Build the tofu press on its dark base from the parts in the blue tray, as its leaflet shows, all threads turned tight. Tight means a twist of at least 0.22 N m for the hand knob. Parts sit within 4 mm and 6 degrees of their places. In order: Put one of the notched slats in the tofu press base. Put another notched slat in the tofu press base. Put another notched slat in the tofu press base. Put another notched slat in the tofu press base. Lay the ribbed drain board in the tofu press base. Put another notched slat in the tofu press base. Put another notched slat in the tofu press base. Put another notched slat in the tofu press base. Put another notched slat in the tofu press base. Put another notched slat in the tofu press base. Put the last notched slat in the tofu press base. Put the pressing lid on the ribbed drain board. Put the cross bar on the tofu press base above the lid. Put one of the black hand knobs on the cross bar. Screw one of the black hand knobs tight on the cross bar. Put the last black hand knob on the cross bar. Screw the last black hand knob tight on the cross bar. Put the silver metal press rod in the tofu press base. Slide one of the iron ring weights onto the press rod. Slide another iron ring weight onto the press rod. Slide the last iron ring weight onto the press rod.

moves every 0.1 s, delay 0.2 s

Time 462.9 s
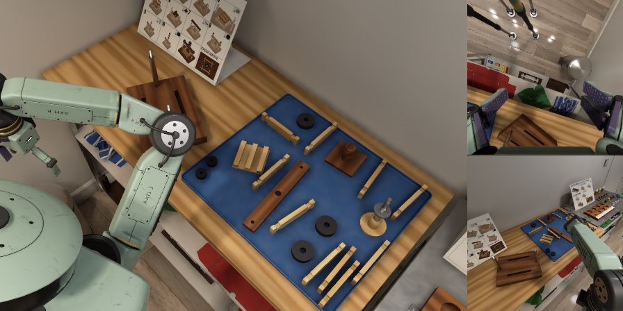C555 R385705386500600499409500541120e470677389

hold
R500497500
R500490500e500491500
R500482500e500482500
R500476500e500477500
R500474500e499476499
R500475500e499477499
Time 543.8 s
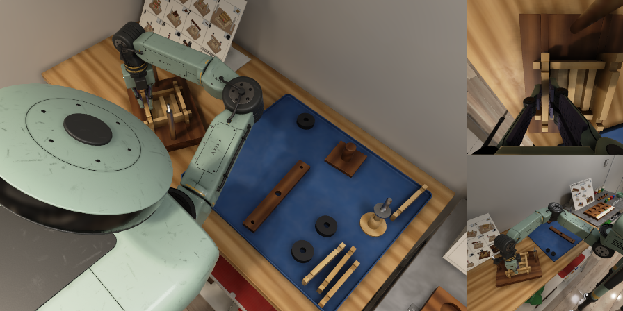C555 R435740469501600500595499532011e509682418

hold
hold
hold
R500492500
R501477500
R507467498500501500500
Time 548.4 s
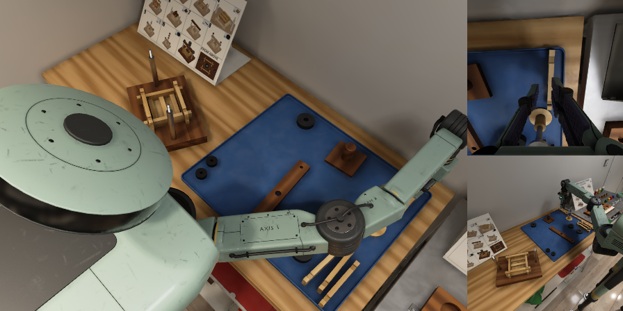C555 R629739394499600500566501425023e558692341

hold
hold
hold
R499506500
R499514500
R499520500
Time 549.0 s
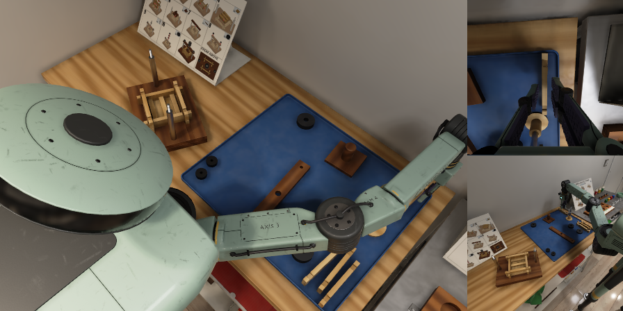C555 R632741393500600500566500425023e558693342

R499521500
R500518500
R500514500
R500508500
hold
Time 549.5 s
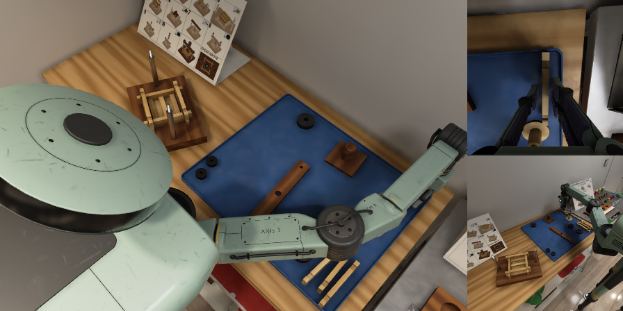C555 R631750393500600499566500425023e559697340

hold
R500499500500500500477
hold
hold
hold
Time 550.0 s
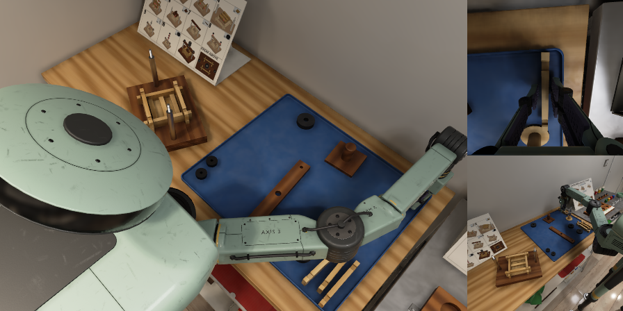C555 R631751393500600499566500425020e559698339

hold
hold
hold
hold
R500497500
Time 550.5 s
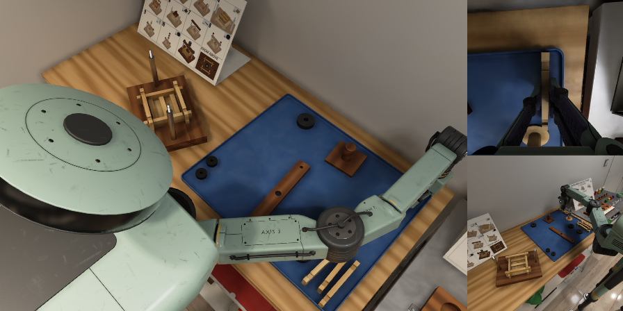C555 R631751393500600499566500425011e559698339

R500483500
R500467500
R500453500
R499446501
R495447503500501500500
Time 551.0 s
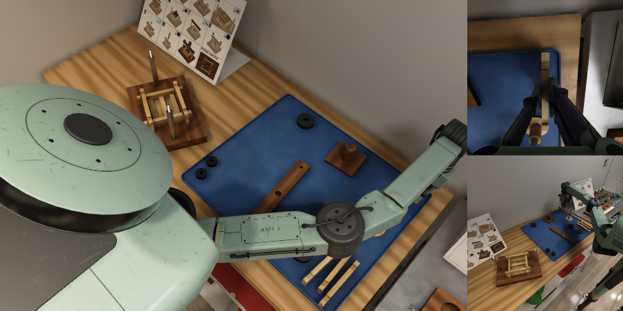C555 R631742393500600500566500424011e558695341

R489454505
R476468512500502500500
R462480519500503500500
R453488522500503500500e498495474
R450491523500503501500
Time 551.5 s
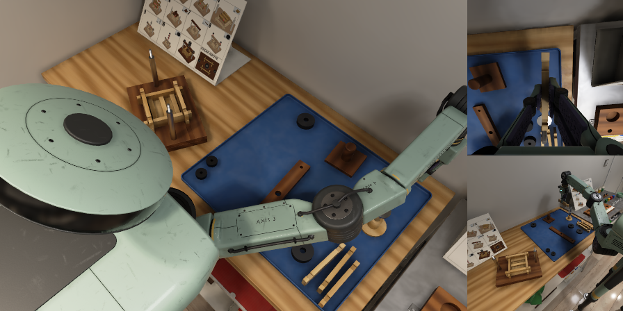C555 R624720397501600500564499423011e556682344

R449492523500503502500
R447492524500504502500
R448492523501504501500
R447492523501503501500
R447493523500503501500
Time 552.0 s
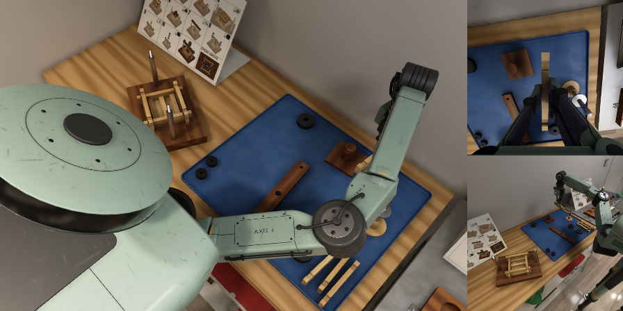C555 R598715409501600499559499419011e554679334

R447492523500504501500
R447492523500504501500
R446492522500503501500
R446492522500503501500
R447492521501504501500
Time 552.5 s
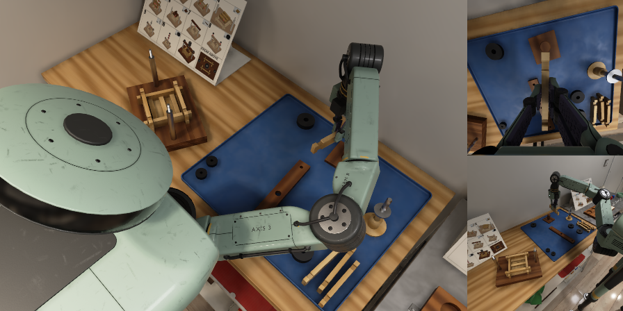C555 R571710420501600499554499416011e553674334

R447492521501504501500
R447492520500503501500
R446492520500503501500
R446492520500503501500e493490524
R446492520500503501500e496498529
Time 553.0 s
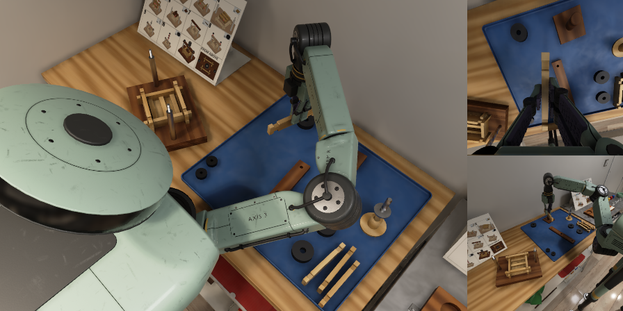C555 R543706431501600499549499413011e550667342

R446492519500503501500e497502533
R446492519500504501500e493497532
R447492518501504500500e491497534
R446492518501503500500e489500538
R446492517500503501500e485496537
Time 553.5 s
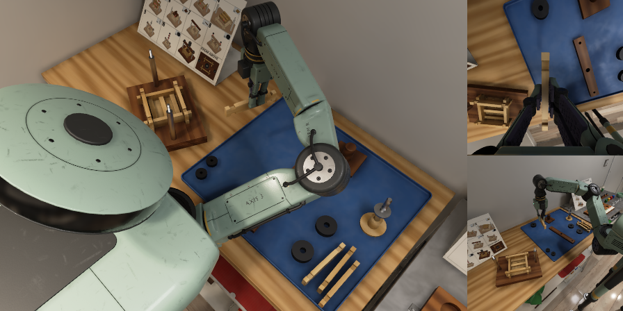C555 R515702441500600499543499410011e546664357

R447492517500503501500e483497538
R445492517500503501500e481500541
R445495517501503500500e478498538
R446499516501503500500e476501539
R450511515501503500500e480510538
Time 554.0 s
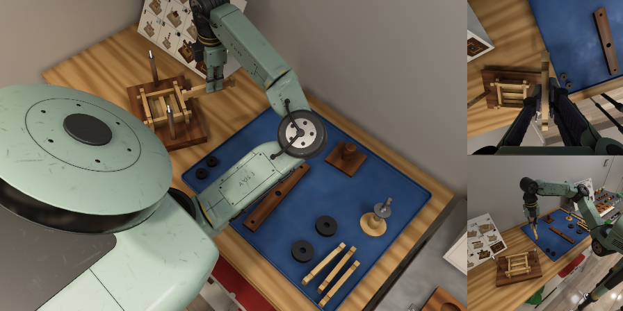C555 R487698450500600499538499408011e538663378

R455526513500503501500e484514533
R464539510e489514524
R470546508500502501500e493516519
R476550506e497519516
R482549505e499519514
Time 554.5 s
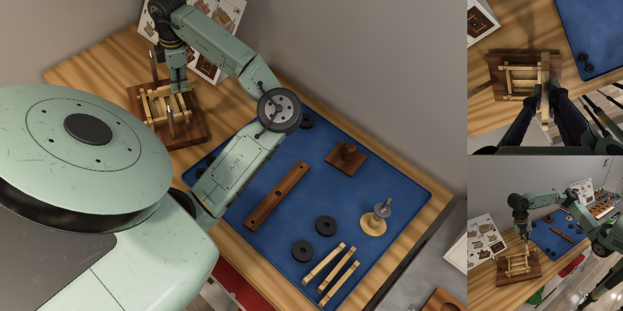C555 R465707456500600499534499406011e528667396

R489542503e501517509
R494533502e503514505
R498519500e503509502
hold
R501500500
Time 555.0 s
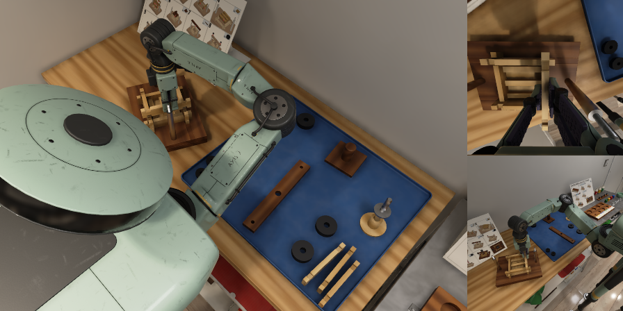C555 R456731458500600499533499405011e527676402

hold
R500500500500501500500
R500502500
R500504500
R500505500
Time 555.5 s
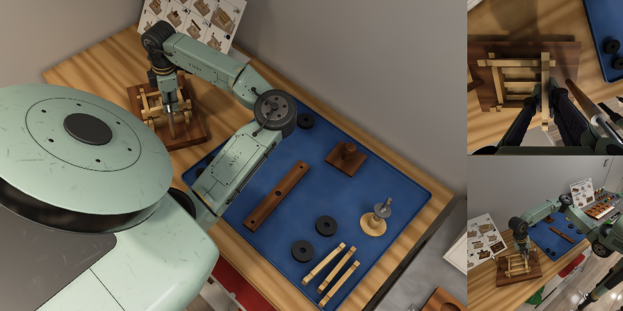C555 R456731458500600499532500405011e527677402

R500506500
R500507500
R500507500
R500506500
R500505500
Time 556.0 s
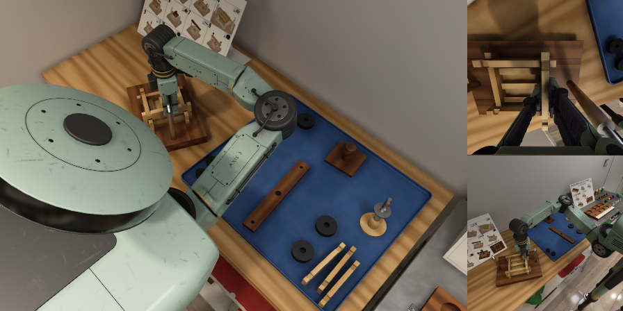C555 R456734458500600500532500405011e528678403

R500504500
hold
hold
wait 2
R500501500501500500510
hold
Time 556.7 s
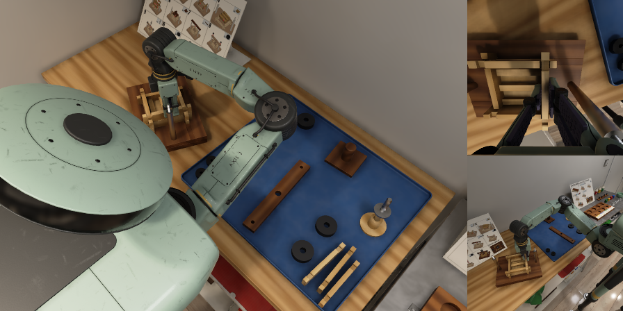C555 R456736458500600499532500405011e528679403

R500500500
hold
R500491500
R501475500
R506462500
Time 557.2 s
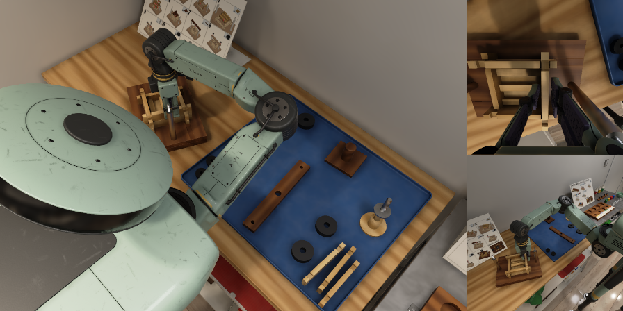C555 R456736458500600500532500405021e528679403

R515458500500499500500
R528469500499498500500
R543485499499497500500
R553498497500496499500e526509475
R556505494500496499500
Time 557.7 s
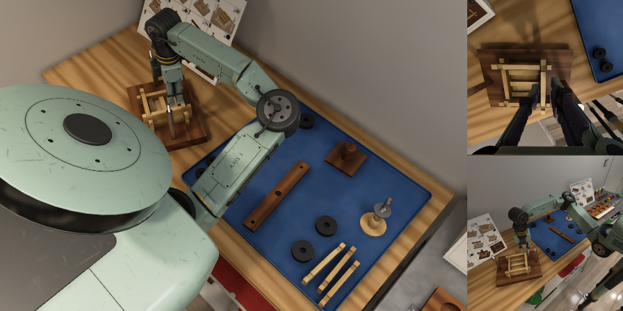C555 R462720458500600500533500406021e529672398

R555507491500496500500
R556508488499496500500
R555508484499496499500
R553508480500496499500
R552508476500496500500e522515460
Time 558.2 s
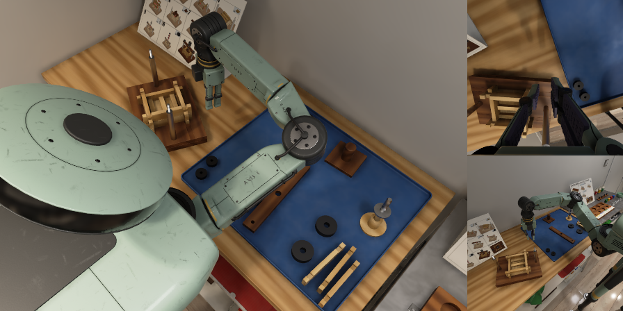C555 R490721455499600500540500408021e543677382

R549508473500496500500e519515459
R546508470499496499500e514504454
R544508465499496499500e509494449
R541507462499496499500
R539507459500496500500
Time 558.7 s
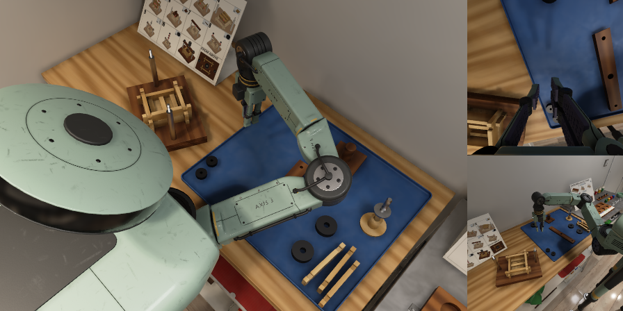C555 R517726442500600500546500411021e554683361

R535508457500496500500
R532508455499496500500e499504447
R529507453499496500500e493496446
R528506450499497500500
R525506449500497500500
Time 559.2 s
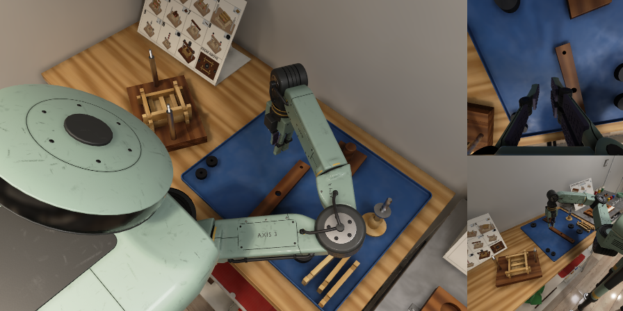C555 R537730420500600501553501415021e556685333

R523507448500496500500e483504446
R520507448499496500500e477495446
R517506446499497499500e475500449
R515505445499497500500
R514506446499497500500
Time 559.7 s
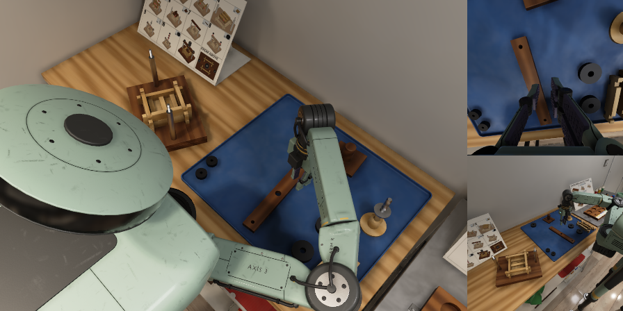C555 R549733396500600501558501419021e548686304

R513506445499497500500e464498455
R511506444499497500500e460496456
R508505445499497500500
R508506447
R507507452499498500500e462499471
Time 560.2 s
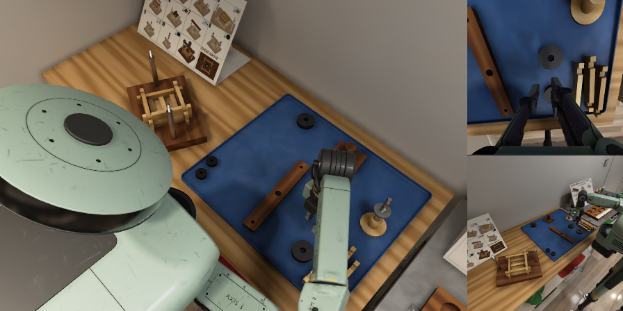C555 R557736364500600500563500422021e531688278

R504510464e468493479
R502509477499499500500
R501505490
hold
hold
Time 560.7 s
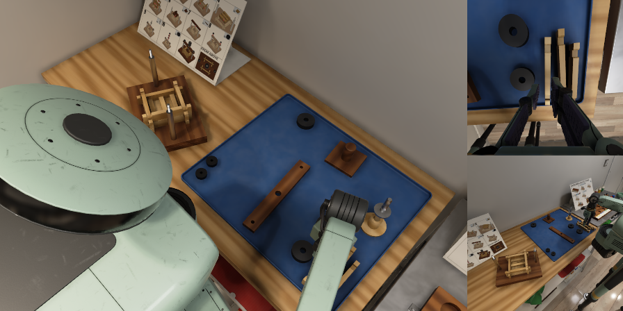C555 R559740343500600500565500424021e514690265

hold
R500507500
R499514500500499500500
R499520500
R500521500
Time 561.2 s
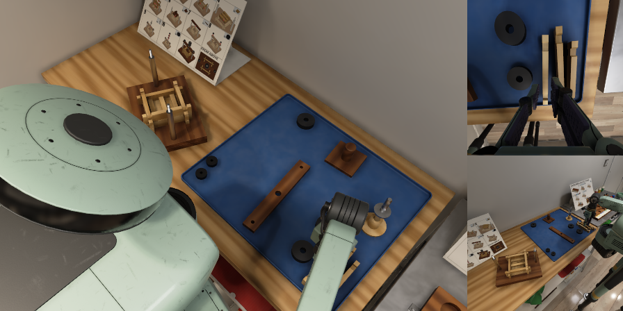C555 R560741342500600500565500424021e514691265

R500518500
R500513500
R500507500
hold
hold
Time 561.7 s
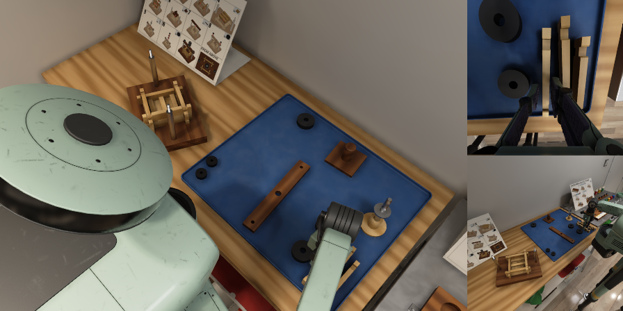C555 R559751342500600500566500425021e514695264

hold
R500500500500500500479
hold
hold
hold
hold
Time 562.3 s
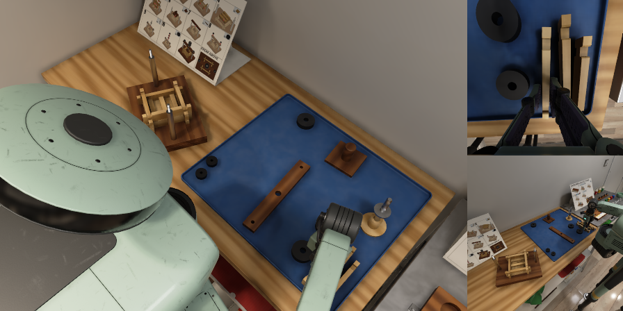C555 R559751342500600500566500425012e514695264

hold
hold
hold
R500491500
R500476500
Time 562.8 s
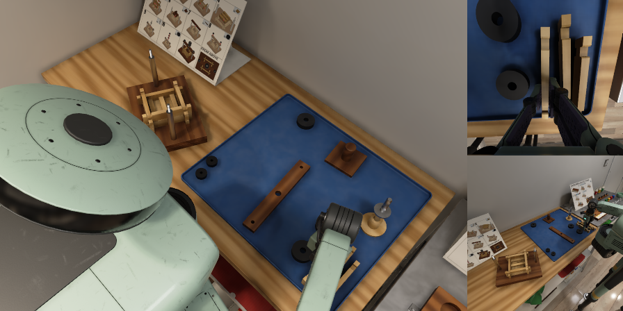C555 R559752342500600500566500425011e514695264

R499464504
R496462510500501500500
R493470522500502500500
R488482536500502501500
R483490547500503501500
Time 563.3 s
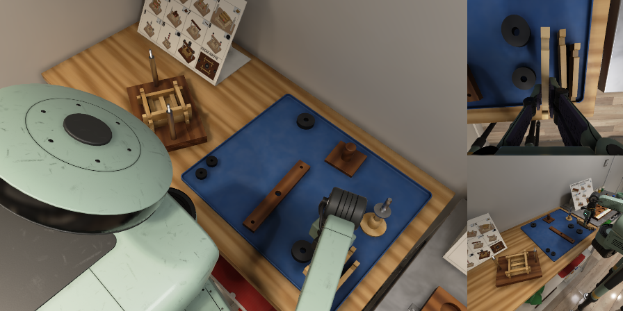C555 R559739344501600500566500425011e515689266

R481494551500503500500
R479495551501503500500
R478495551501503500500
R477495550501503500500e527485539
R476494550501503500500e532498543
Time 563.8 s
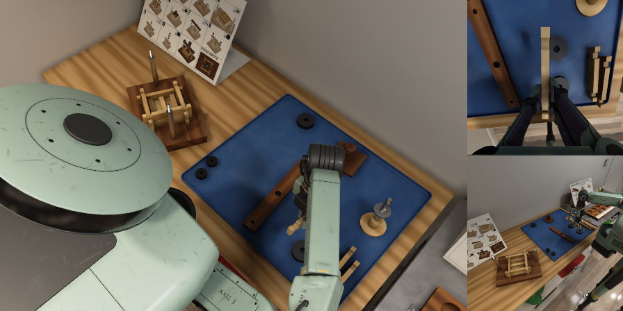C555 R549732370500600499561499421011e529678280

R474494550501504500500e531500546
R474495549501504500500e529501549
R472495547501503500500e525501551
R470494548501503501500e521499554
R469494547501503501500e518503557
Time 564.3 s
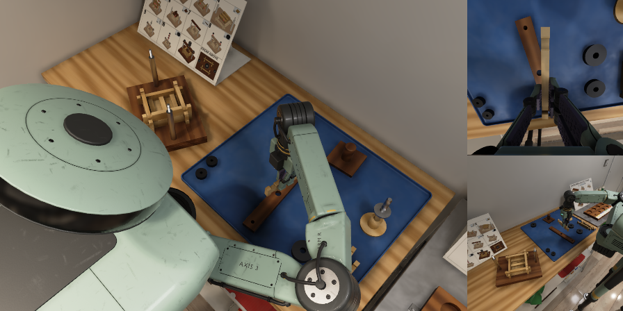C555 R536729396500600499556499417011e544674303

R468494546501503500500e513500557
R467495544501503500500e507496556
R465494544501504500500e505501559
R466494542501504500500e501502556
R464494542501503500500e494495555
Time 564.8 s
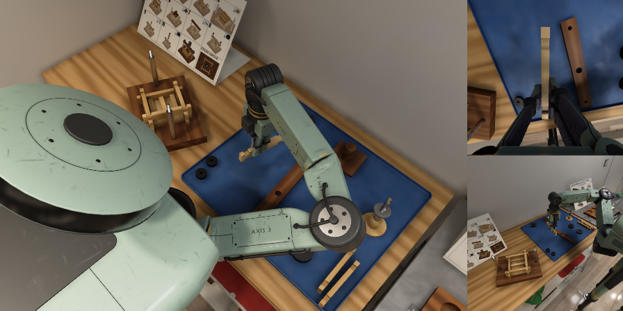C555 R521727418500600499552500415011e552674333

R462494541501503500500e491497556
R461494539501503500500e490504556
R461495538501504500500e485501553
R459495537500504500500e479494549
R457494537501503500500
